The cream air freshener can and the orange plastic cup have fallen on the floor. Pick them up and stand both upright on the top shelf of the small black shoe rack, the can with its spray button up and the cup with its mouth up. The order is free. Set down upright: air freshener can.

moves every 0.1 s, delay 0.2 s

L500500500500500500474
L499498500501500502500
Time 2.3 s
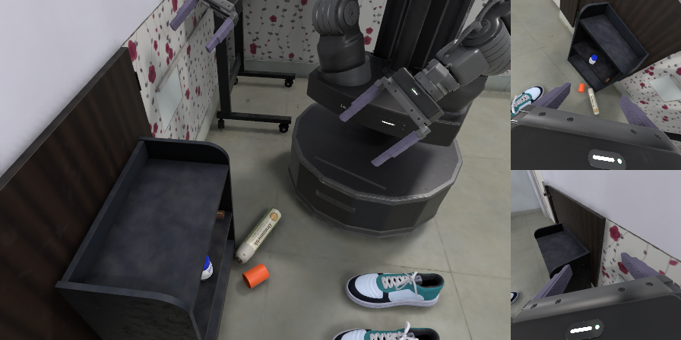C545 R458592462441550436420477556110e566527543 L554613385433573490456471585110e650516439

L496496499501499504500
R501499500 L492495497502498507500
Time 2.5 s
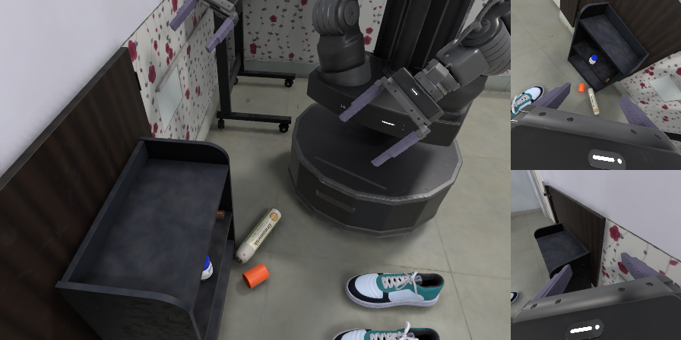C545 R458593462441550436420477556110e566527543 L553613385431572491457469585100e651516439

L490493495504497511500
L488493494506496513500
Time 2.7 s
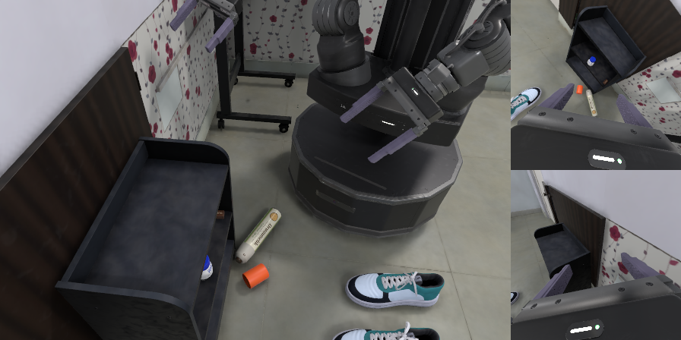C545 R458592462441550436420477556110e566527543 L552612385428569490457467584087e652516437

L486493493508494514500
L484498491510492514500
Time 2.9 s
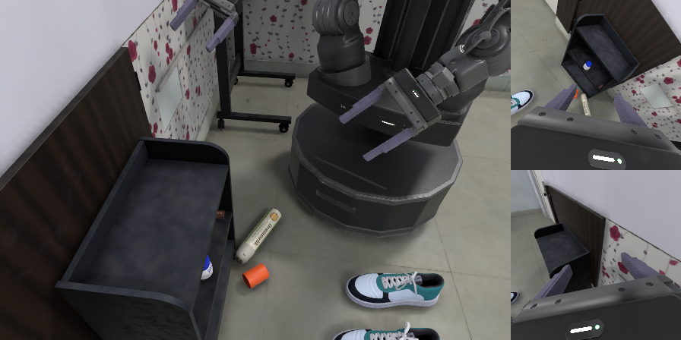C545 R458592462441550436420477556110e566527543 L549611383422562491458459581084e654517432

L484504490512492513500
L483513491514491509500
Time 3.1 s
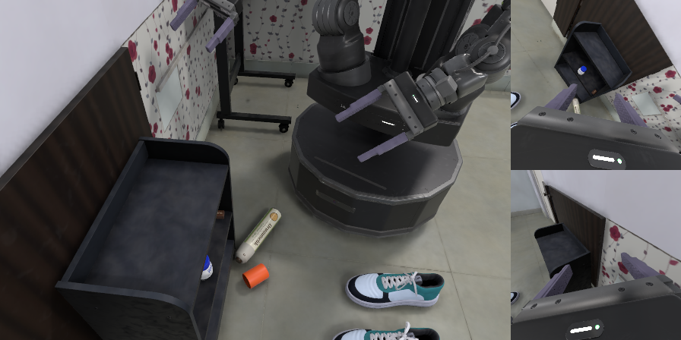C545 R458592462441550436420477556110e566527543 L546610382417554491458449575084e655518425

L480522493515491505500
L478533498515491501500
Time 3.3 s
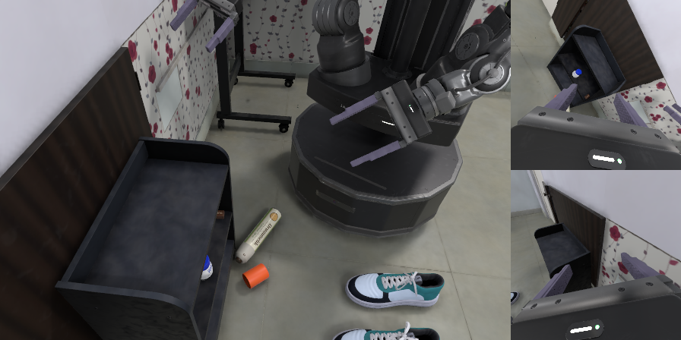C545 R458592462441550436420477556110e567527543 L542613379413549491458438566084e655522415

L478543503515492496500
L478549509513493492500
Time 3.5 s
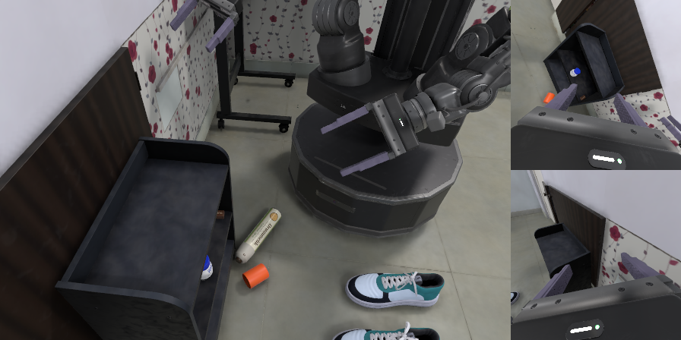C545 R458592462441550436420477556110e567527543 L536622379414550491454429553084e654528403

L479551513511495489500
L481551516508496487500
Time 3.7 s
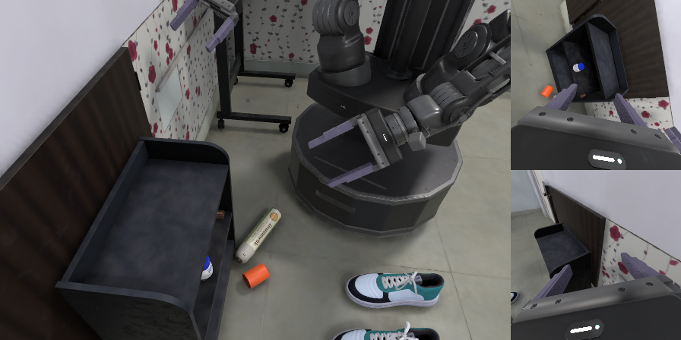C545 R458592461441550437420477556110e567527543 L531634381418556493447428544084e647533394

L483550518506497486500
L484549519504498486500
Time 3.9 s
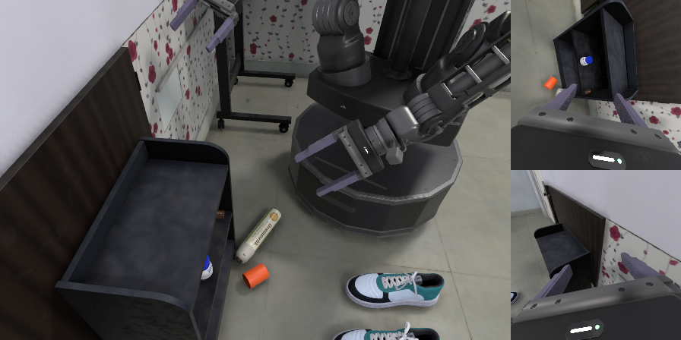C545 R458592461441550437420477556110e567527543 L526645385424565495439431538084e635536391

L485549520503499485500
L486549522501499484500
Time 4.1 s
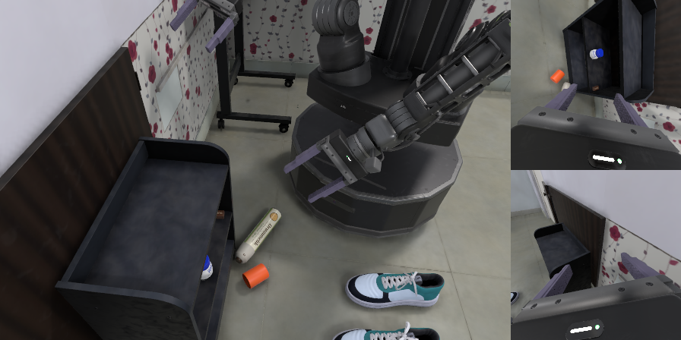C545 R458592462441550437420477556110e567527543 L524654388429570496433435536084e623538391

L487548523500500484500
L488547524498501484500
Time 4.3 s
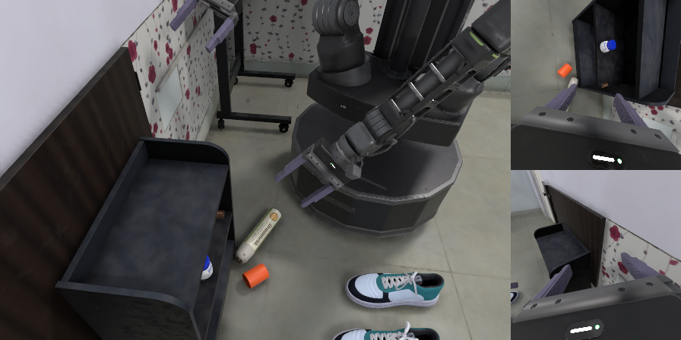C545 R458593462441550437420477556110e567527543 L519668394440580497424445535084e609541394

L488548525497502484500
L487547525495503484500
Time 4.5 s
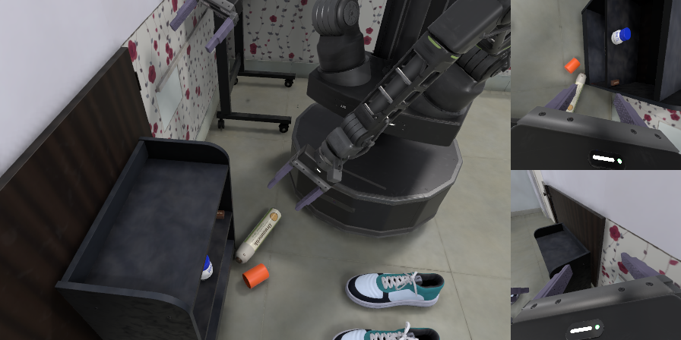C545 R458593461441550437420477556110e567527543 L517676398448585497420452535084e595544401

L487546524493503484500
L485545524491504485500
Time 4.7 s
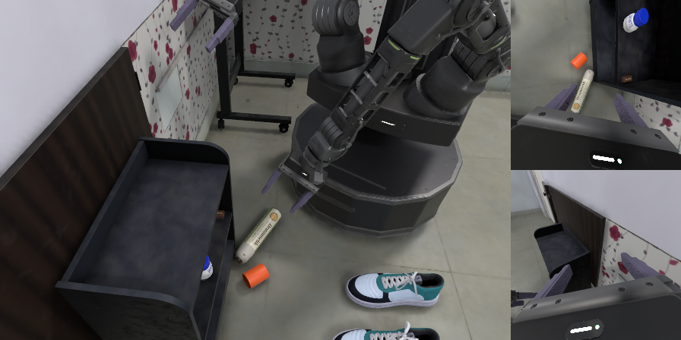C545 R458593462441550437420477556110e567527543 L514687403459591496415463539084e582550412

L484544524490506486500
L484539522490507488500e474546559
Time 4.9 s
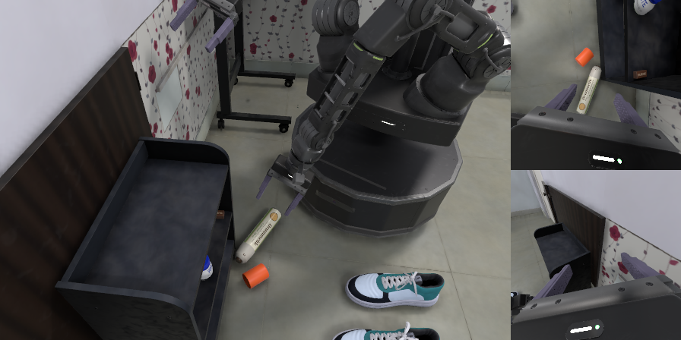C545 R458593462441550437420477556110e567527543 L511697408470595491413476543084e571559425

L484532518491506490500e483546550
L486524514492506493500
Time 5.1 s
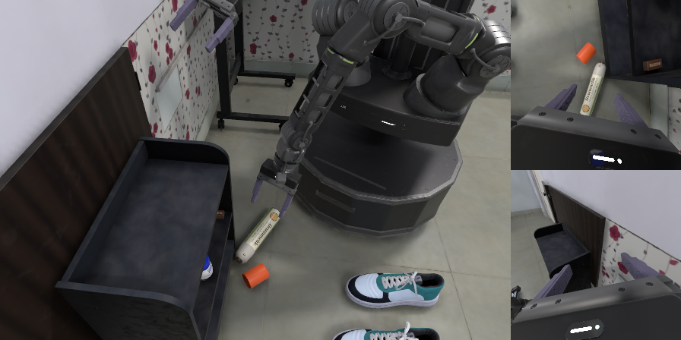C545 R458593462441550437420477556110e567527543 L506708414481597485414491550084e565569438

L490516510494505496500
L494508506497503498500
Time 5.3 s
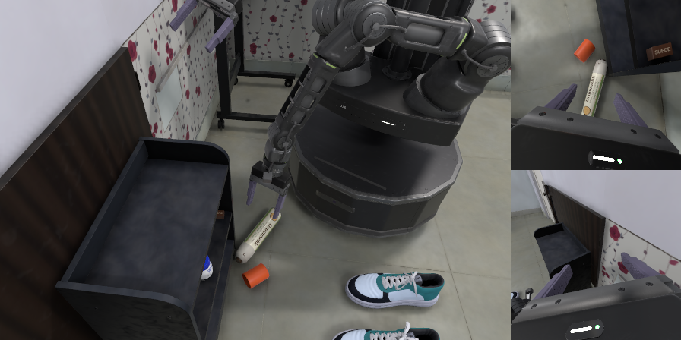C545 R458593462441550437420477556110e567527543 L504712416484597481415497553084e563578446

hold
hold
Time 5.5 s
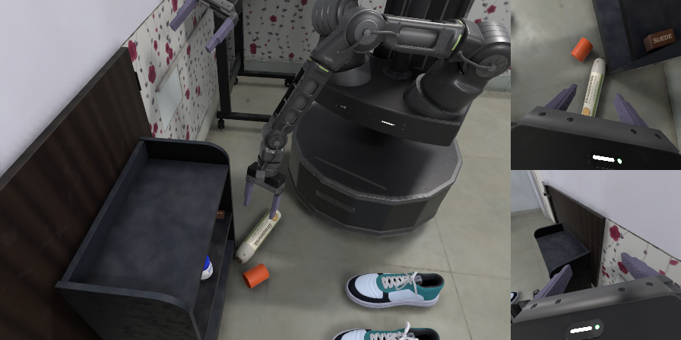C545 R458593462441550437420477556110e567527543 L503714417486597479417500555084e562582449

hold
hold
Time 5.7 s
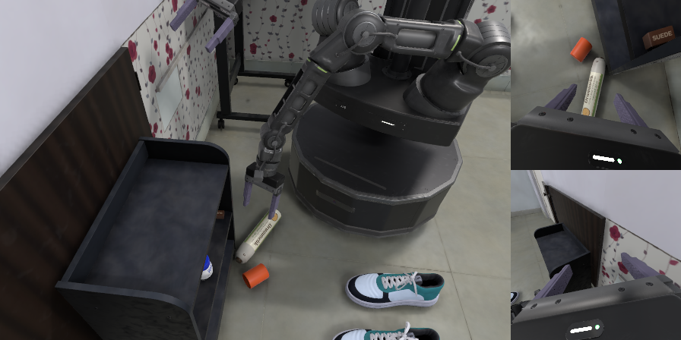C545 R458593462441550436420477556110e567527543 L503714417486597479417500555084e562582449

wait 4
R501504500e499505501 L500504500e500505501
R501511500e499512501 L500511500e500513501
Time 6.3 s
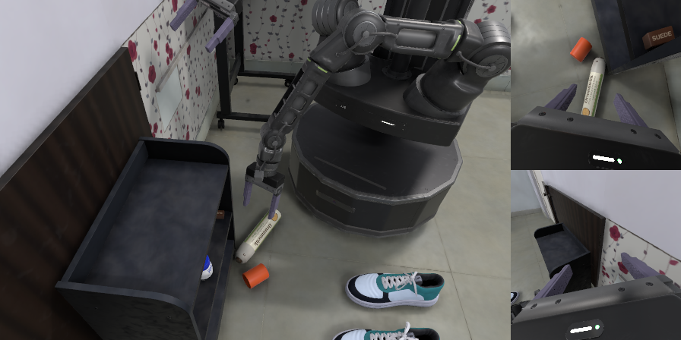C545 R458593462441550436420477556110e567527543 L503714417486597479417500555084e562582449

R500519500e498519501 L501519500e500519501
R500524500e497523503 L501524500e500524500
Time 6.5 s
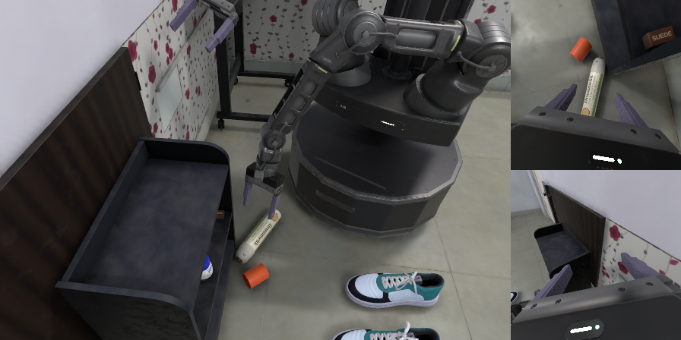C545 R458595462441550436420477556110e566529543 L502717417486597479417500555084e562585449

R501525500e497523503 L500525500e500525500
R501521500e499521501 L500521500e500522500
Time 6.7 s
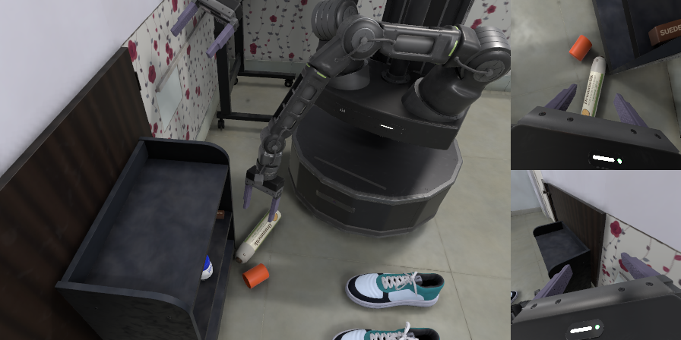C545 R457599462441550436420477556110e566534544 L503721417486597479417500555084e562590449

R501519500e500520500 L500519500e500520500
R501519500e500520500 L500519500e500520500
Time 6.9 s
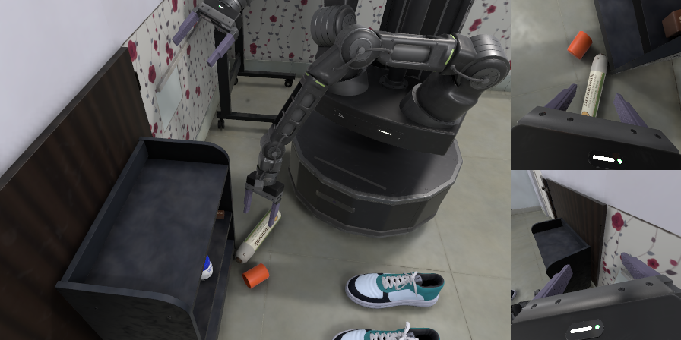C545 R458605462441550436420477556110e565539544 L502726417486597479417500555084e562595449

R500518500e500520499 L501519500e500520500
R500518500e500520499 L501519500e500520500
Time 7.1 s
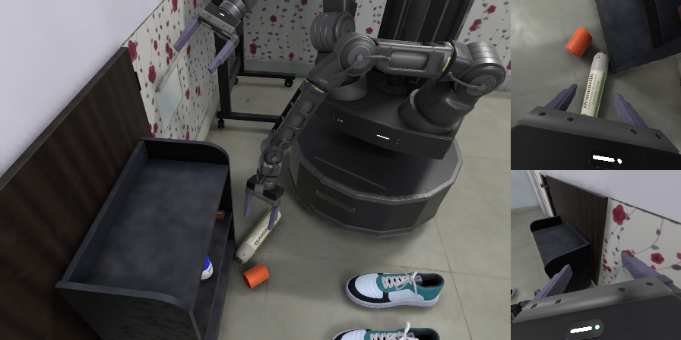C545 R458609462441550436420477556110e565544544 L502731417486597479417500555084e562599449

R501516500e502519498 L500517500e500518501
R501510500e504515496 L500510500e501513501
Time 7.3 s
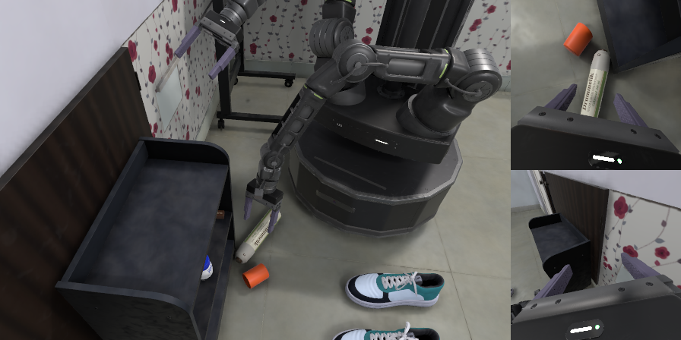C545 R458615462441550436420477556110e565548544 L503736417486597479417500555084e562604449

Re503507496 L500503500e501505500
Le500501500
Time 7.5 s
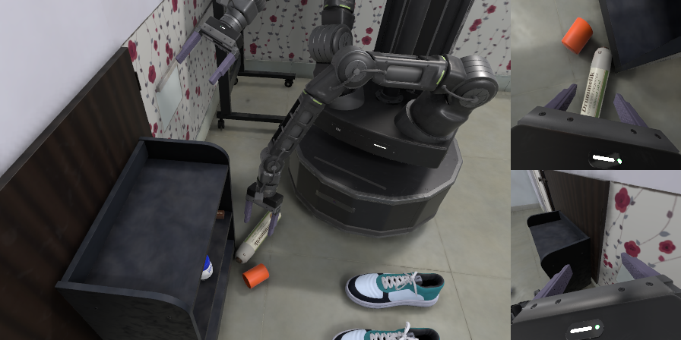C545 R458617462441550436420477556110e566552543 L503739417486597479417500555084e562607449

hold
hold
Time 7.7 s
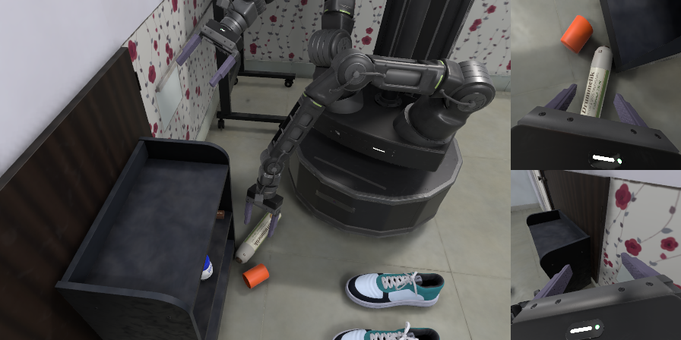C545 R458617462441550436420477556110e567552542 L503739417486597479417500555084e562607449

L499505499
L497511498
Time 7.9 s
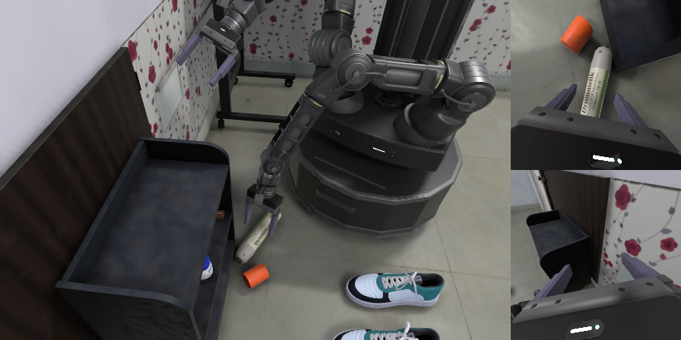C545 R458617462441550436420477556110e567552543 L503739417486597479417500555084e562607449

L497517496499499500500
L496522495
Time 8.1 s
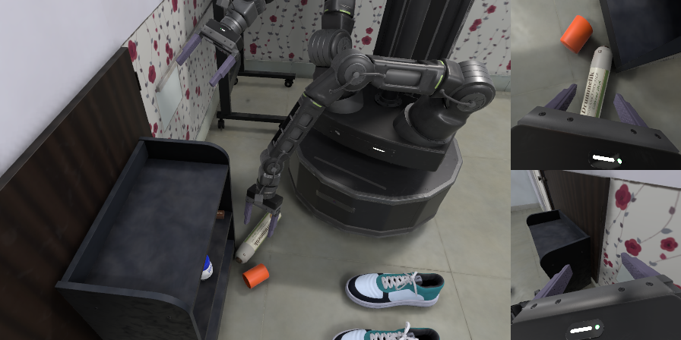C545 R458617462441550436420477556110e567552543 L502741417486597479417500555084e562609448

L496523496
L497521496500500501461
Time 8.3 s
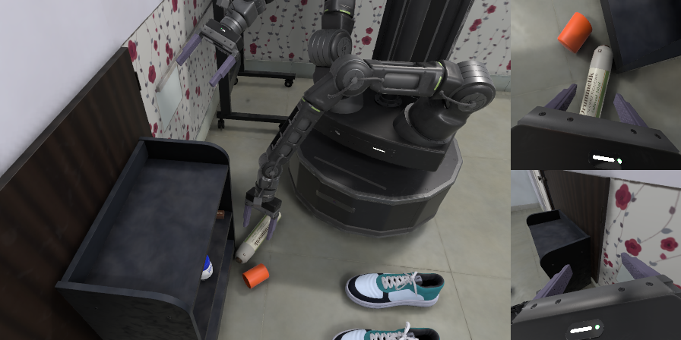C545 R458617462441550436420477556110e567552542 L501746416486597478416501555084e561615448

L498517497
L498512498
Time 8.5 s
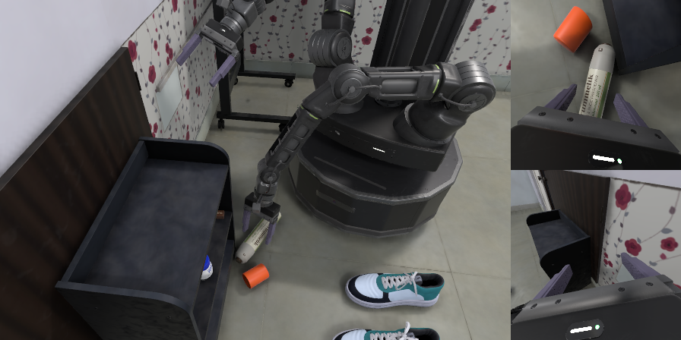C545 R458617462441550436420477556110e567552542 L501750415486597478416501555084e561620447

L499506499
hold
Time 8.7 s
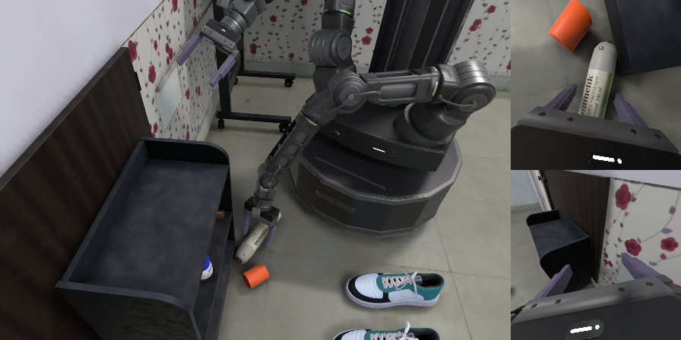C545 R458617462441550436420477556110e567552542 L500754415486596478416500555083e562623446

hold
L500499500
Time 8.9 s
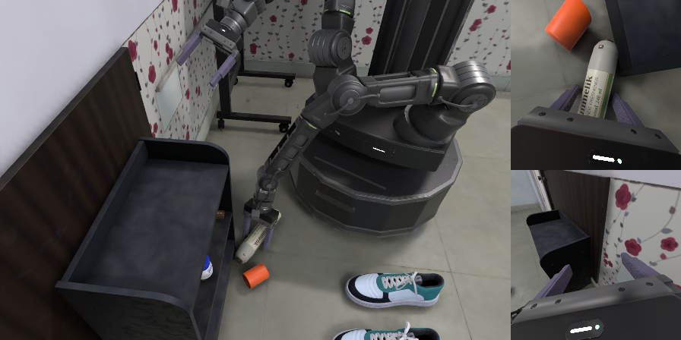C545 R458617462441550436420477556110e567552543 L500755414486596478416500555065e562624446

hold
hold
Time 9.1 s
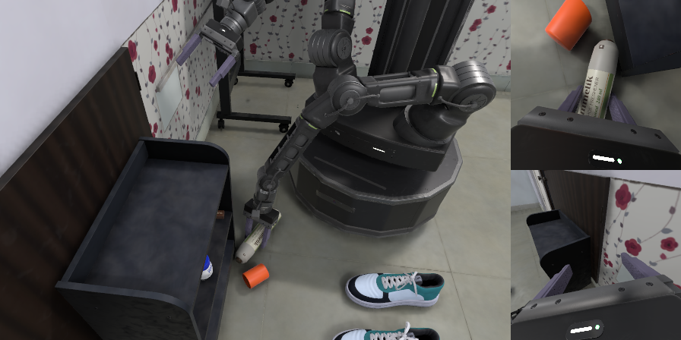C545 R458617462441550436420477556110e567552543 L500755414486596478416500555052e562624446

L500491500
L502482500500500500490
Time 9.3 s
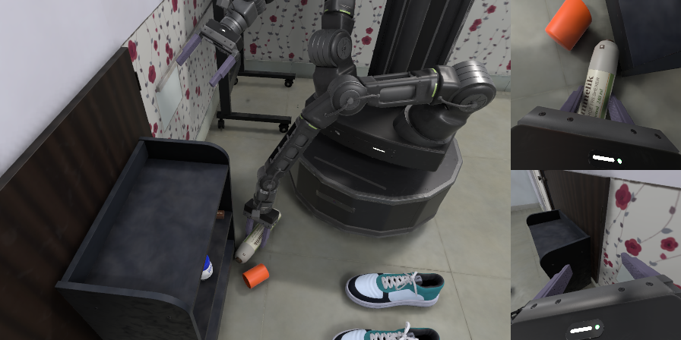C545 R458617462441550436420477556110e567552543 L500755414486596478416500555052e562624446

L506471499
L513464497500501501500
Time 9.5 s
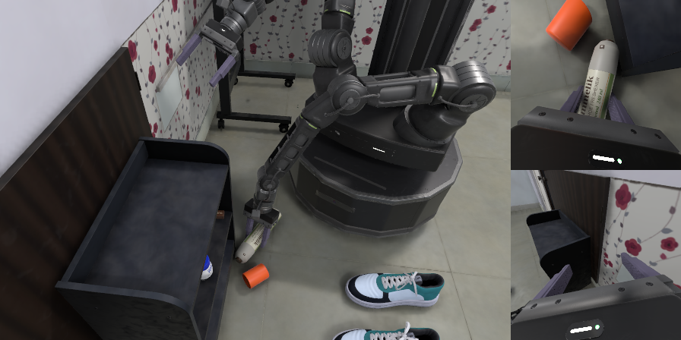C545 R458617462441550436420477556110e567552543 L500752414485596478416500555052e561620446

L520458492498503504500
L525455487497505507500
